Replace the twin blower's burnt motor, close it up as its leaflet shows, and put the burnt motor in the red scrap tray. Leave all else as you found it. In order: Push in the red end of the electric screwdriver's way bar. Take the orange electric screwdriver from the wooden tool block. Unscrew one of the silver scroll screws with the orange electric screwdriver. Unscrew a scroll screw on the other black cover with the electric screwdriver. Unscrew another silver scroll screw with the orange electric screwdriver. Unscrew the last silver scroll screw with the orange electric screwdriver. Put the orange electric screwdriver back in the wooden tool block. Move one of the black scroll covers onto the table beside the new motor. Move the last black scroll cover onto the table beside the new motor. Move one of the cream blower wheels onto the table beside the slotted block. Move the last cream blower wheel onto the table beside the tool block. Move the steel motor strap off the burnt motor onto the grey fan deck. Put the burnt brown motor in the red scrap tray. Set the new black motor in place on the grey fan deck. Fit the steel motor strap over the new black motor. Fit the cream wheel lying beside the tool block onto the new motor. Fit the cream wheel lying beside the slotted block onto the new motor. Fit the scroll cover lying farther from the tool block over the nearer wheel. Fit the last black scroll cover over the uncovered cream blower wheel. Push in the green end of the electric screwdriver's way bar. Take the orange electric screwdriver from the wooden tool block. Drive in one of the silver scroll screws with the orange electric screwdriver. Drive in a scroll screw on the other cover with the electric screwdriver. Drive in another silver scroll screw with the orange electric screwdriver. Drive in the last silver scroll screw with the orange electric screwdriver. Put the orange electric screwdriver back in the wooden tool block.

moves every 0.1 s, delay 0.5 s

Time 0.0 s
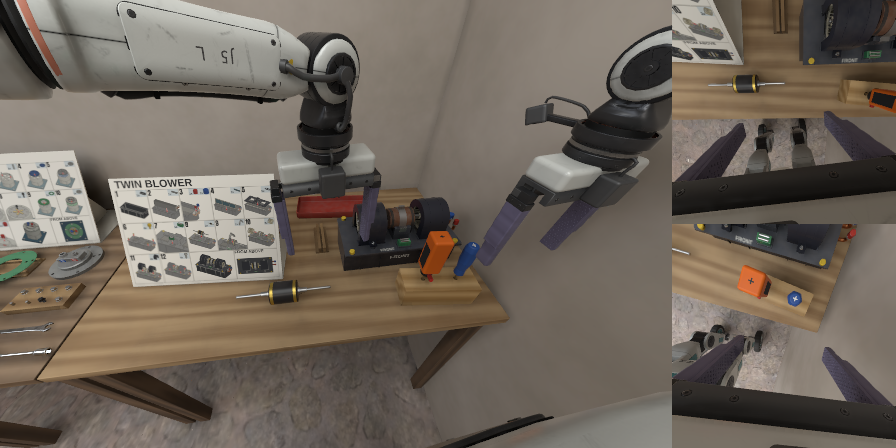C542 R579573316500600500597500524128e602473253 L497575324500600500597500524128e438497279

hold
B498500504
B494500514
B488500527
B481499539
R499499500 L499499499 B475499551
B472499560
R499500500 L499500499 B469498567
B467498571
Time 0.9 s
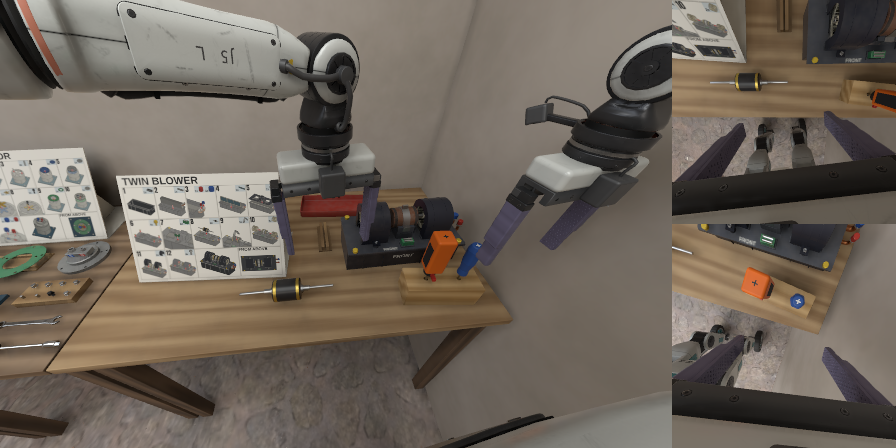C542 R579573316500600500597500524128e602473252 L497575324500600500597500524128e438497280

B466498573
B466497572
B468497569
B471498563
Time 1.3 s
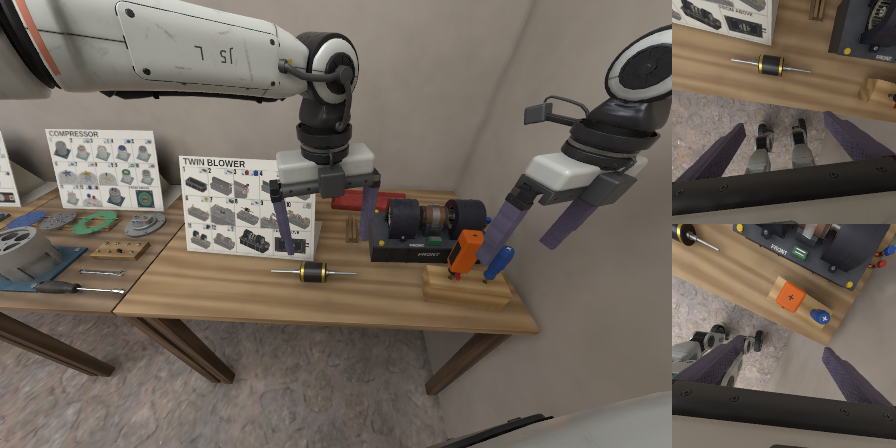C542 R579573316500600500597500524128e603473252 L497575324500600500597500524128e439497283

B475499555
R500500500 B479499544
B485500533
L501500501 B491500520
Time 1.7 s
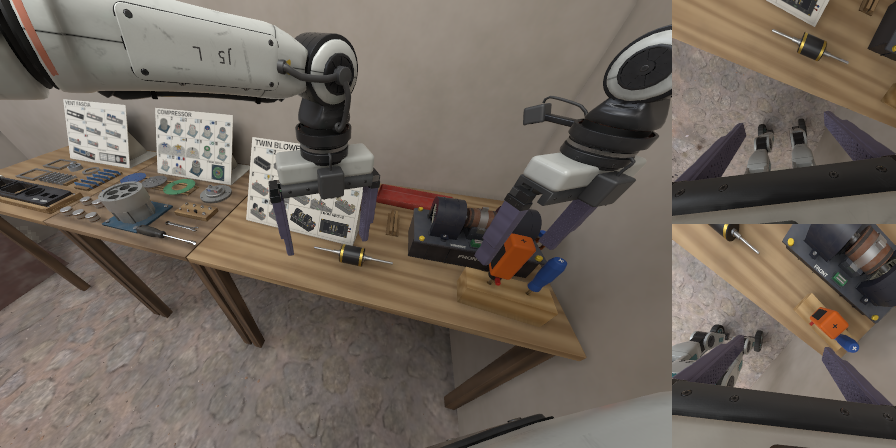C541 R579573316500600500597500524128e603473252 L497575324500600500597500524128e439497283

hold
R501501500 L501501501 B506500500
B517500497
B527500496
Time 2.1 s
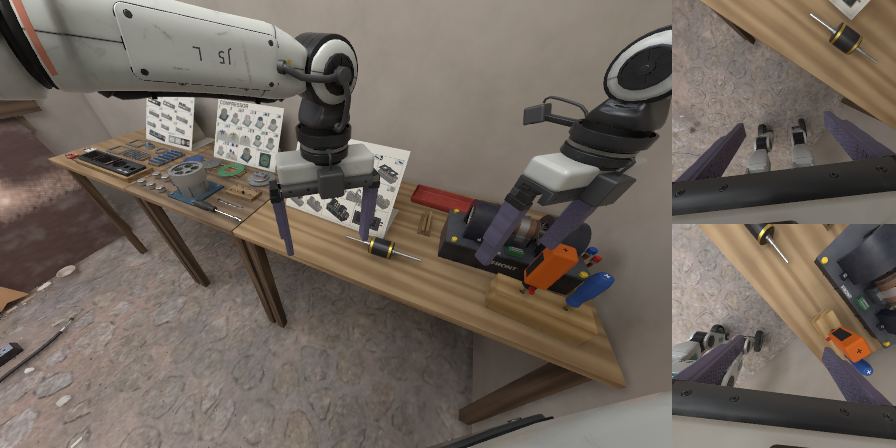C541 R579573316500600500597500524128e602473253 L497575324500600500597500524128e438497281

B537500495
B546500493
L500500501 B553500492
B558499492
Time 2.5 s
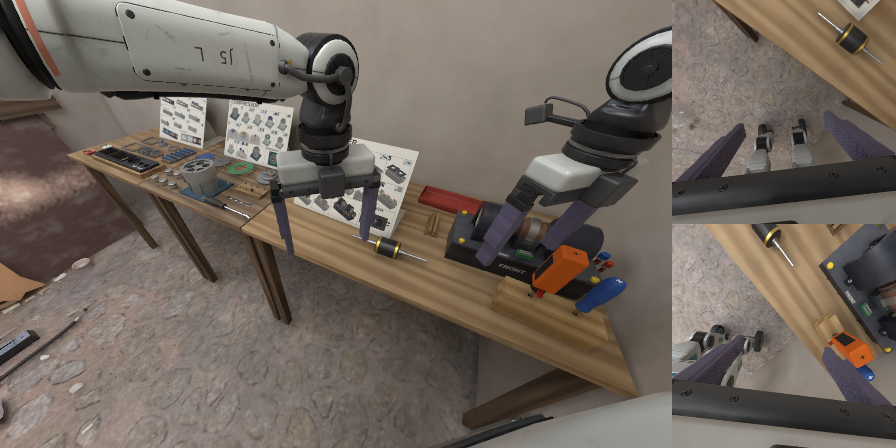C541 R579573316500600500597500524128e602473252 L497575324500600500597500524128e438497279

R500500501 B562499491
B565499490
B565500490
B563500491
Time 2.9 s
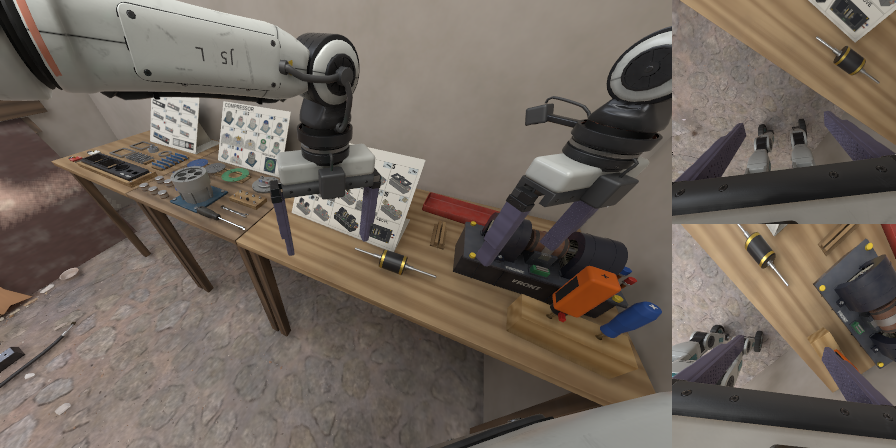C541 R579573316500600500597500524128e603473250 L497575324500600500597500524128e438497276

B560500491
B556499492
B549499493
B541500494
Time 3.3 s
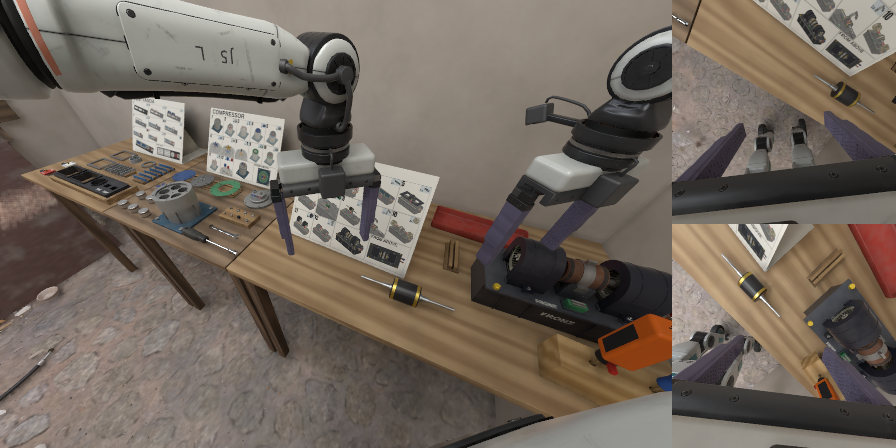C541 R579573316500600500597500524128e603473249 L497575324500600500597500524128e438497275

B532500495
B522500497
B511500498
B503500497
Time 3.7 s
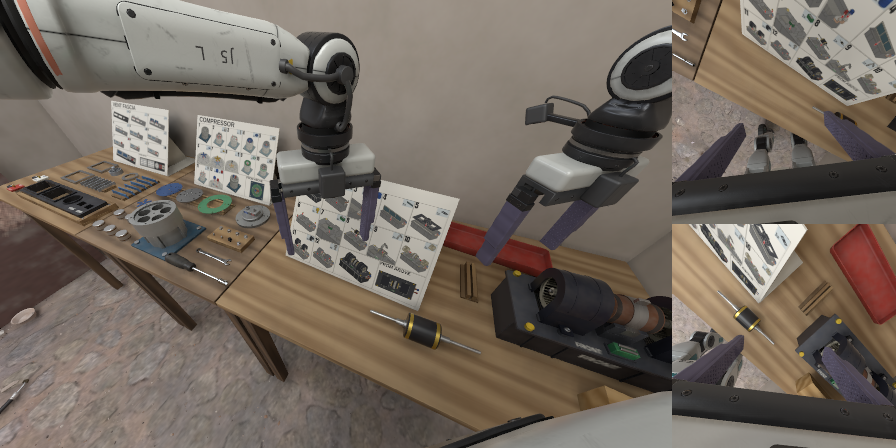C542 R579573316500600500597500524128e603473250 L497575324500600500597500524128e438497276

B500500490
B500500478
L501500501 B500500466
R501501500 B500500456
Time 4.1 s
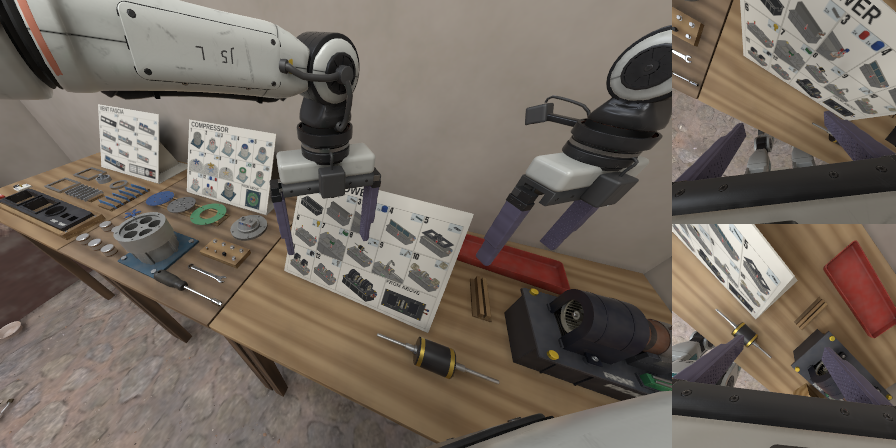C542 R580573316500600500597500524128e603473252 L497575324500600500597500524128e438497278

B500500447
R501500499 L501500499 B501500439
B501500433
B500500428
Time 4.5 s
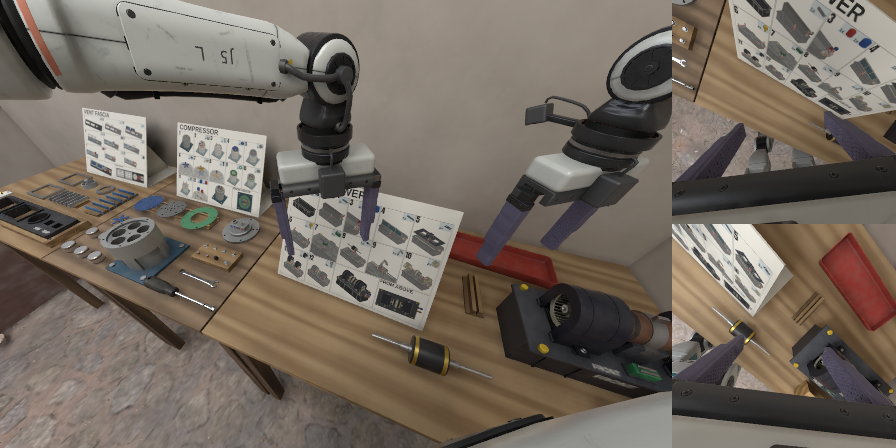C541 R580573316500600500597500524128e602473254 L497575324500600500597500524128e437497278

B500500425
B500500424
B500500424
R500500500 B500500427
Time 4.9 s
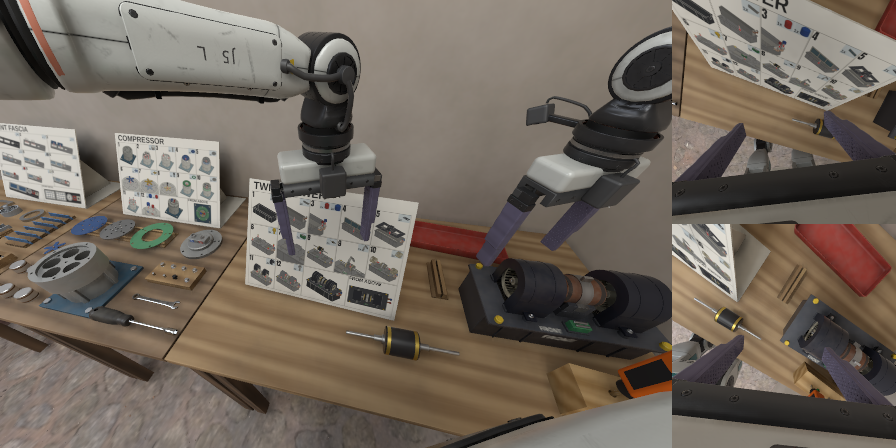C541 R580573316500600500597500524128e602473255 L497575324500600500597500524128e436497278

B500500432
L500500500 B500500438
B500500445
B500500453
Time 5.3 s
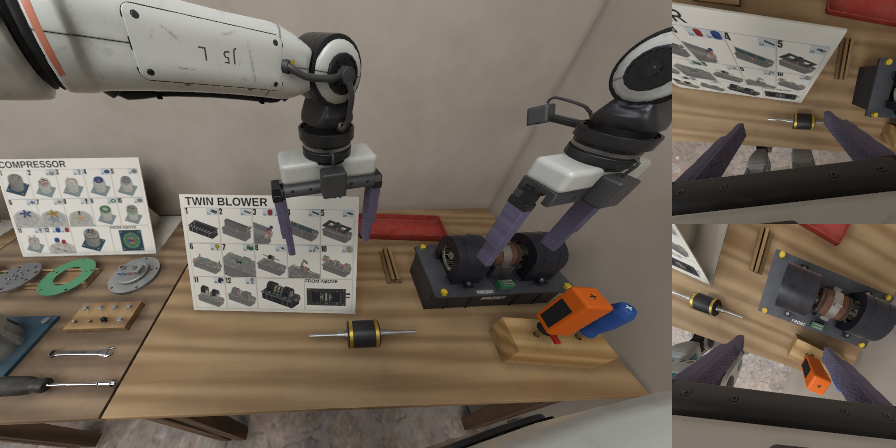C542 R580573316500600500597500524128e601473255 L497575324500600500597500524128e436497277

B500500463
L499500500 B500500475
R499500501 B500500487
R498500501 L498500500
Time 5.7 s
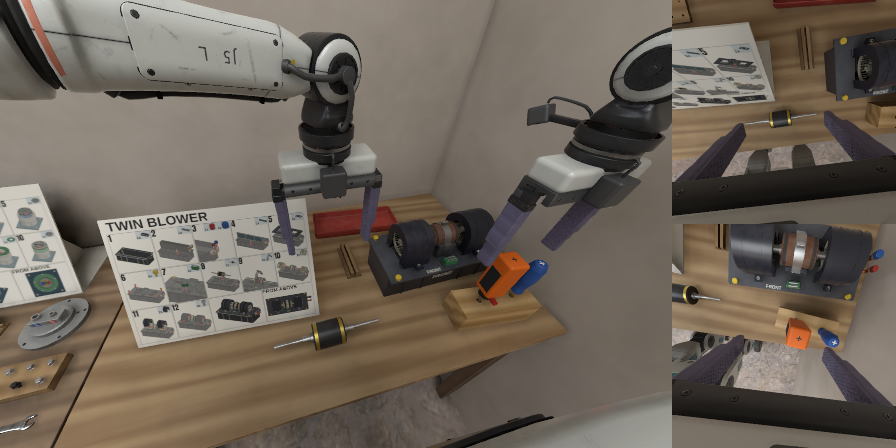C542 R580573316500600500597500524128e602473254 L497575324500600500597500524128e437497278

hold
hold
hold
hold
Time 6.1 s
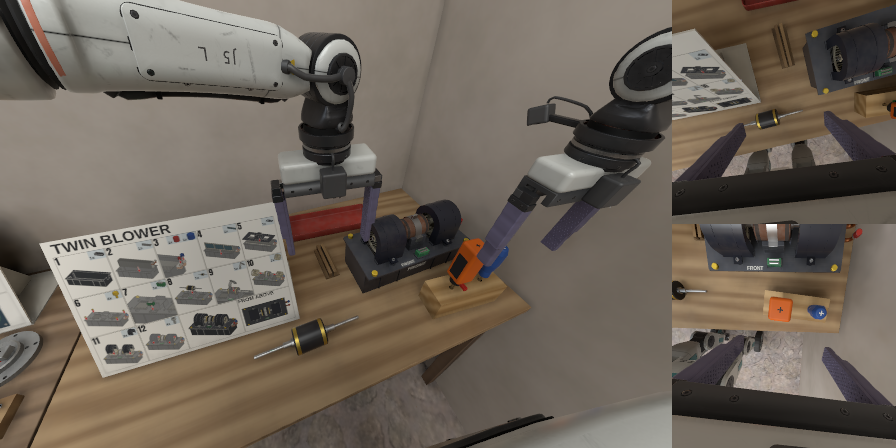C541 R580574316500600500597500524128e602473253 L497575324500600500597500524128e438497279

hold
R500499500500501500500
R502499500500502501500
R503498499501504502500
R504497499501506502500e509505492
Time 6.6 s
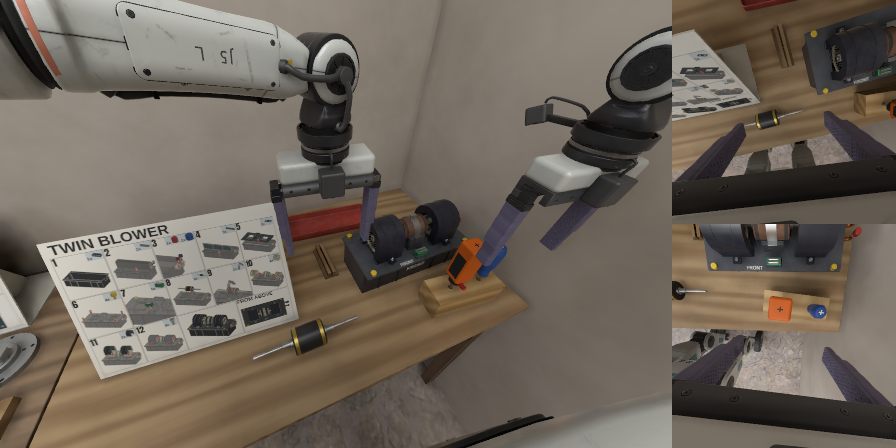C542 R579573316500600500597500524128e602473253 L497575324500600500597500524128e438497279

R505496499501507503500e511507491
R507496498501509504500e512507489
R507496497501511504500e514509487
R507496497501511505500e515511486
R507496497501512506500e516513485
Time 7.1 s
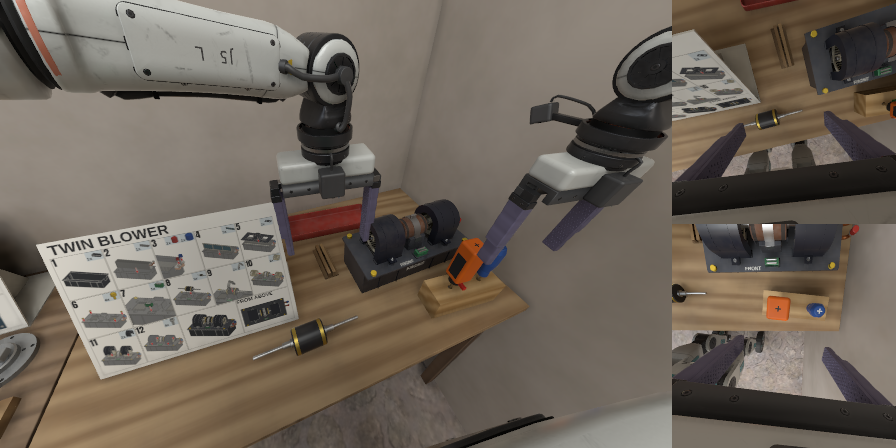C542 R580573316499600501598501520128e603473251 L497575324500600500597500524128e438497279

R506497496500514507500e517516485
R505498495499514508500e518519485
R504498496499514509500e519521485
R502499496499515509500e519524486
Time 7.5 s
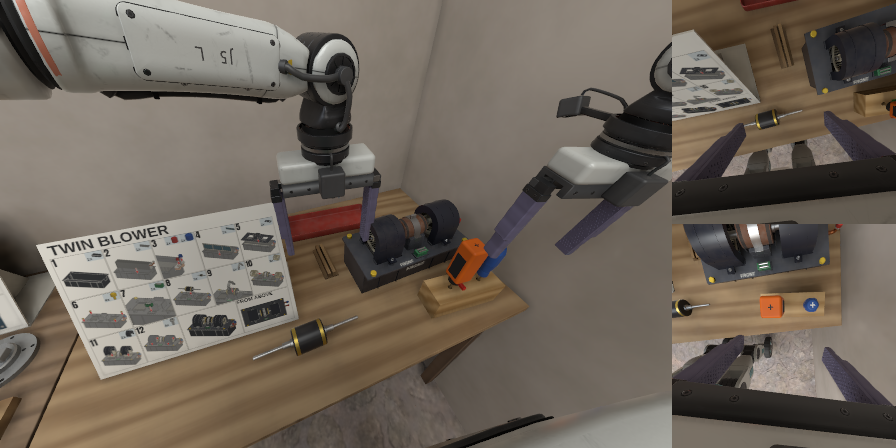C542 R583571315493600503600507507128e609477246 L497575324500600500597500524128e438497279

R500501495498515510500e519527488
R498502495496514511500e519529490
R495502496496513511500e519532493
R492503497495512511500e518534496
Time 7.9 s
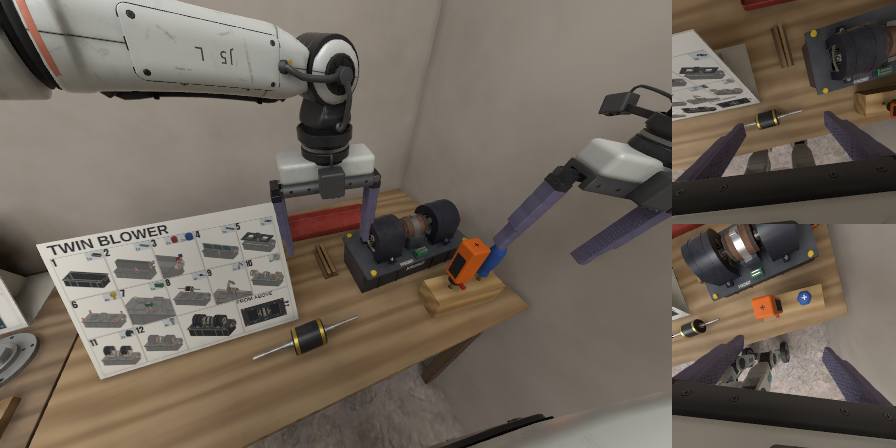C542 R585570313483598506598518487128e616484239 L497575324500600500597500524128e438497279

R489504497494511512500e516534500
R487503498493510512500e514535503
R484502498492509511500e512535507
R482502499491508509500e511535511
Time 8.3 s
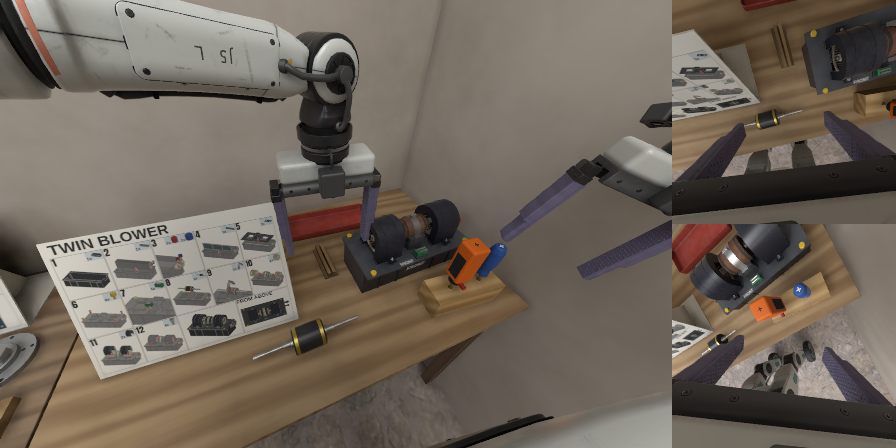C541 R586570311469595508588532464128e625496233 L497575324500600500597500524128e438497279

R480501500491506508500e509533515
R478500500491505507500e506530519
R478498500490504506500e504528522
R478496500490502504500e502522525
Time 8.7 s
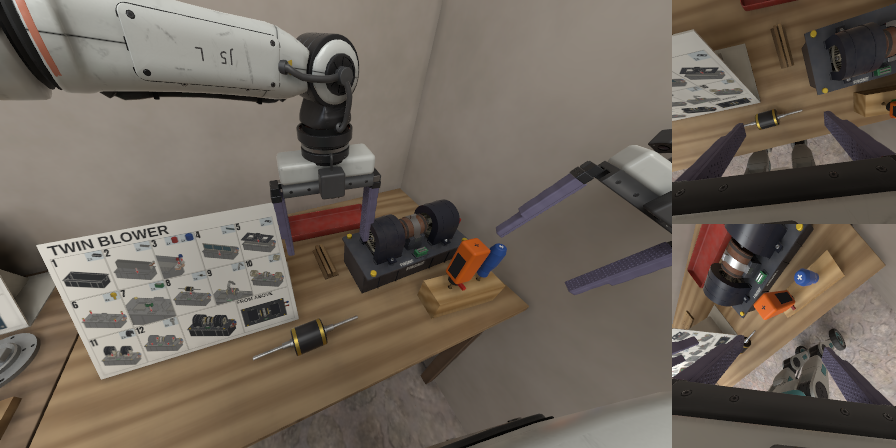C541 R581571310454588508573543447128e632511232 L497575324500600500597500524128e438497279

R478495500491501502500e500518528
R479494500492501500500e499515528
R480493501492501498500e497509529
R482492500492501496500e495504530
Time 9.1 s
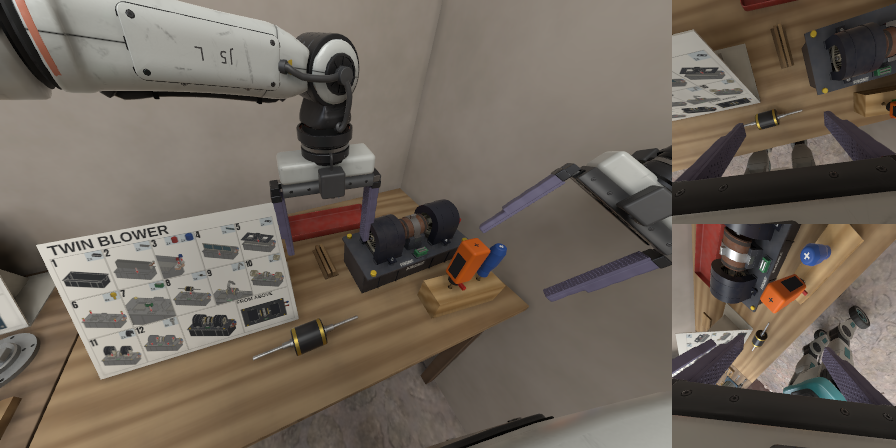C542 R572572310443582502561544434128e636526239 L497575324500600500597500524128e438497279

R485492500493501494500
R488491501495502493500
R490490501496503491500e492492524
R492489501497503490500e490486522
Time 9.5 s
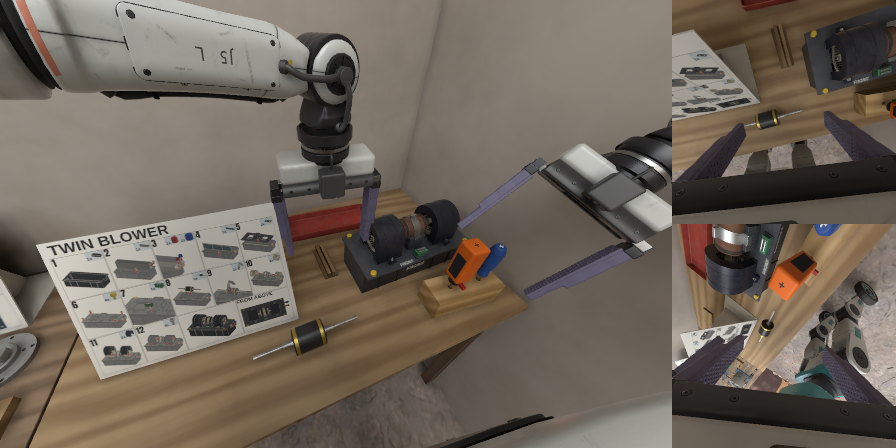C542 R563569310440579492557536426128e636534251 L497575324500600500597500524128e438497279

R495489501498504489500e490484520
R498488502498505488500e490481518
R500487502499506488500e490479515
R502487502501507488500e491479511
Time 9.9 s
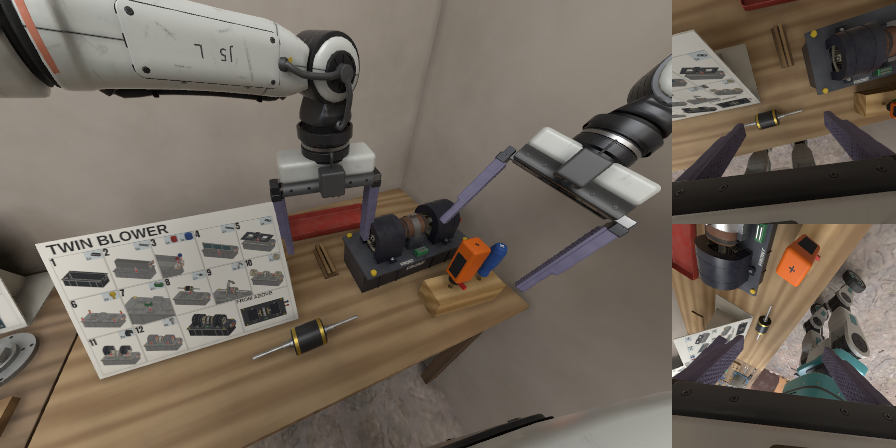C542 R556565310447583484558523422128e633534264 L497575324500600500597500524128e438497279

R504487503502507488500e492479508
R505487503502507488500e492478506
R506488503502508489500e492479504
R507488502503508490500e493481501
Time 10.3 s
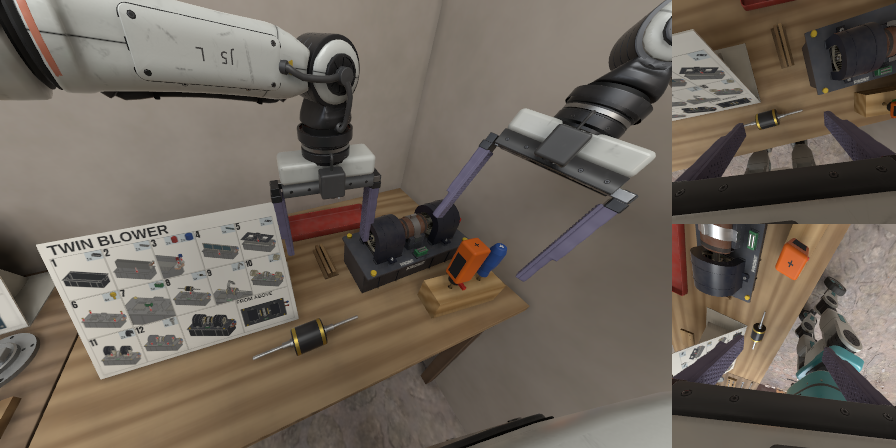C542 R553561311460590483556509417128e629528273 L497575324500600500597500524128e438497279

R508488502503508491500e494482499
R507488502503508492500e494483499
R506489501503507493500e495484498
R506490501503506494500e496487497
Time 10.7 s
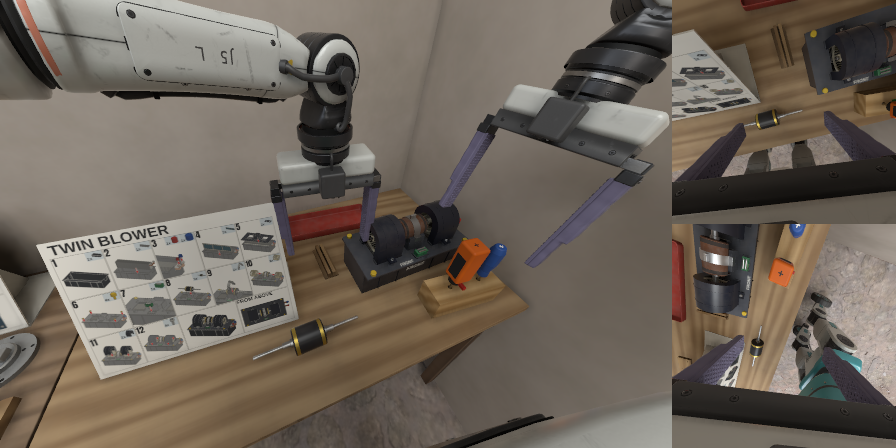C541 R555555312477597488547501412128e625518277 L497575324500600500597500524128e438497279

R506492501502506494500e496489498
R505493501502505495500e496491499
R504494501502503497500e498493497
R503496500501502498500
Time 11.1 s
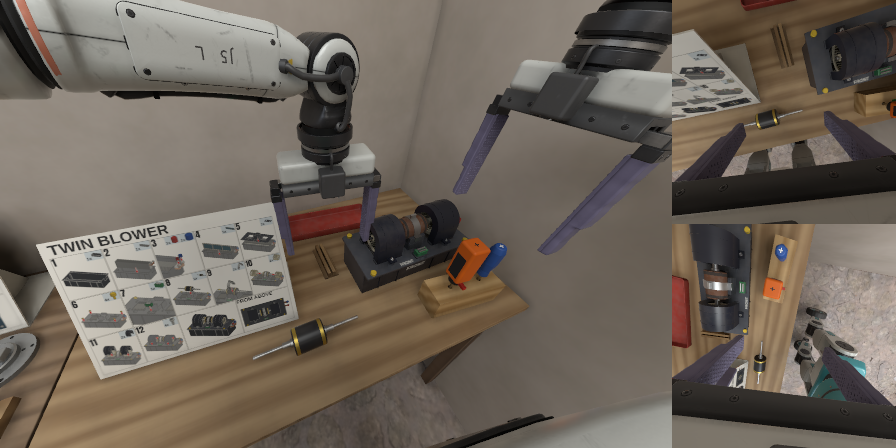C542 R558550313490599495535499406128e623510277 L497575324500600500597500524128e438497279

hold
hold
R500501501500500500496 L499500500
R501504502 L495498497
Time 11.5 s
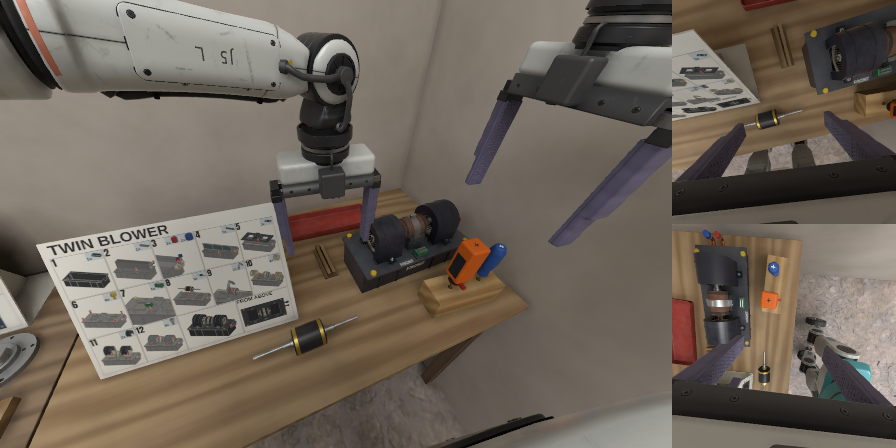C542 R561546313498600499527499404128e621505276 L497575324500600500597500524128e438497279

R503509505500500500485 L489496494
R506518509 L479493488
R509526514500500500484 L469490483
R512533518 L461487479
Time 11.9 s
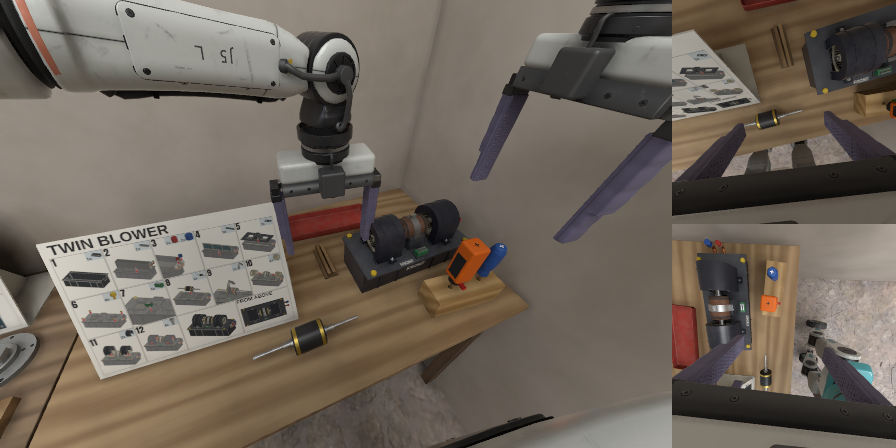C542 R562545313500600500525500403128e621504275 L497575324500600500597500524128e438497279

R513538520501499500485 L456485476e458486476
R514540521 L455485475e459487472
R514538520501500500495 L455485474e460492470
R510533516 L454485475e461496469
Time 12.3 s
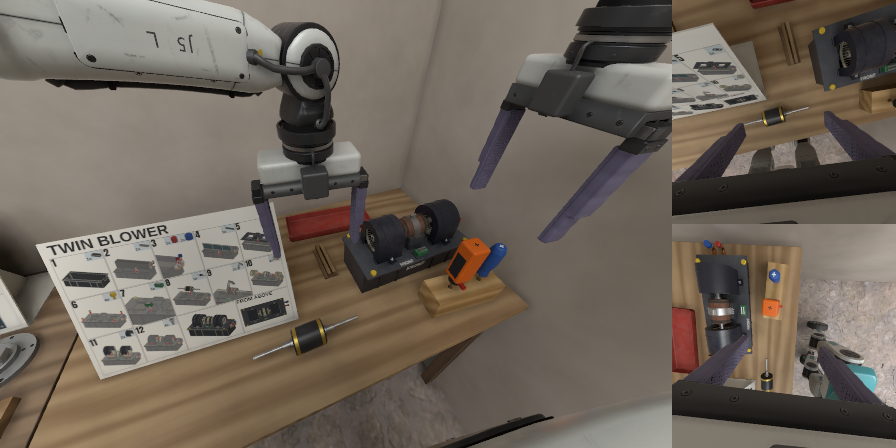C542 R564551317500600500525500403103e622506276 L490573320500600500597500524128e432495277

R506527510 L454485475e462498467
R503520505 L454485474e464501466
R501513501 L455485474e466505464
R500506500 L455485475e469508463
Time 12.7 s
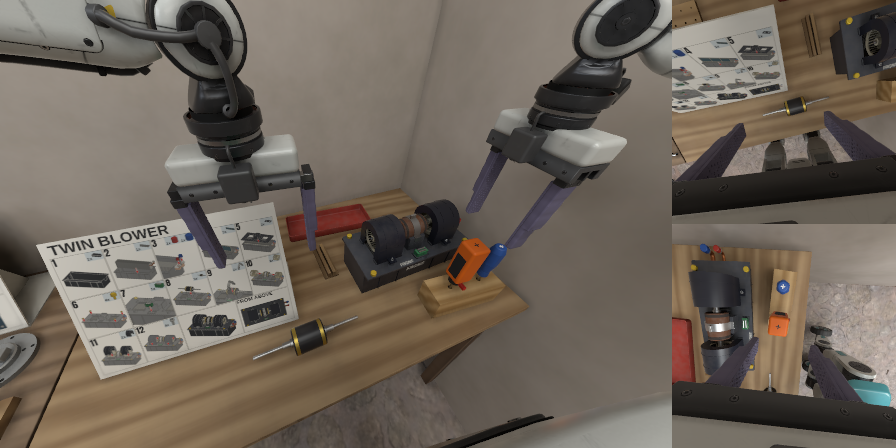C541 R570568325500600500526500403076e624514276 L471566310501600501597499524128e413489267

L454485475e471510463
Re500502502 L454485475e473513463
L454485475e476515464
L454485475e479518465
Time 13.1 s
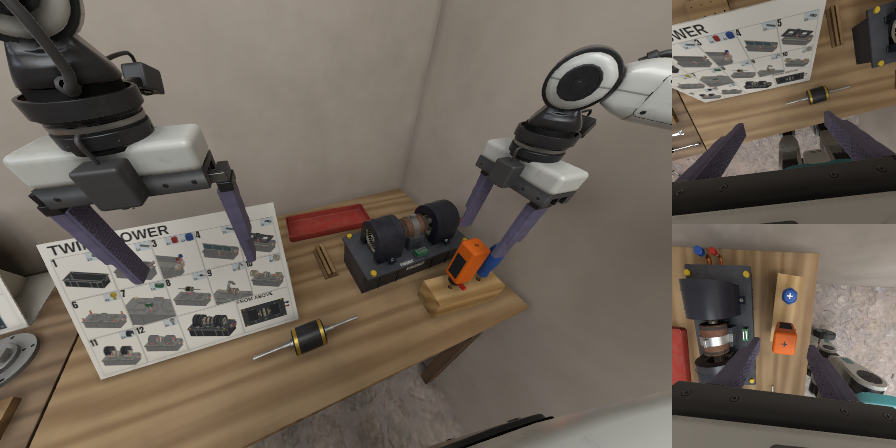C542 R572579329500600500525500403076e626519277 L451560299501600501597499524128e395489252

L455485475e482520467
L459486477e486519472
L465488481e490515478
L475491486
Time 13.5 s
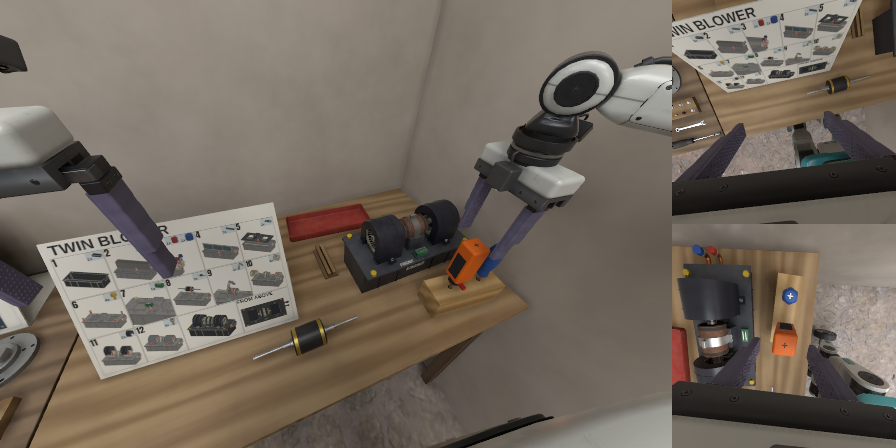C541 R572580329500600500525501403076e626520277 L431553289501600501597499524128e381493235

L484495491
L492497496
hold
hold
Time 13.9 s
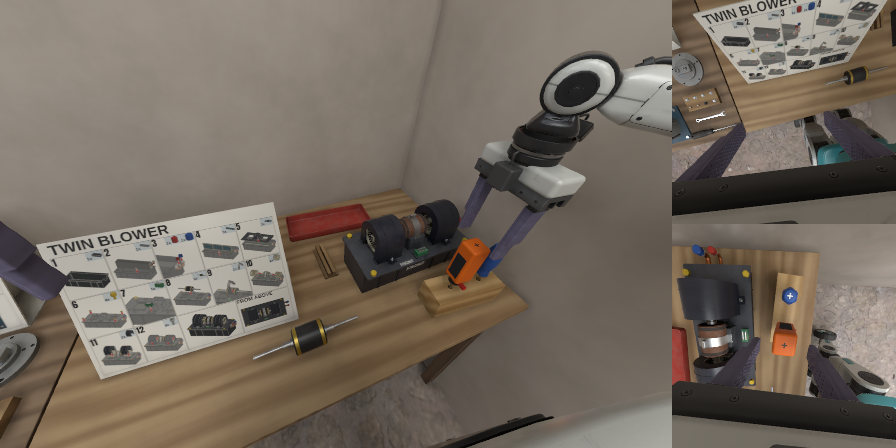C541 R572579329500600501525501403076e626520277 L412547279501600501597499524128e373502220

hold
R500506500
R500512500
R500522500e501509501
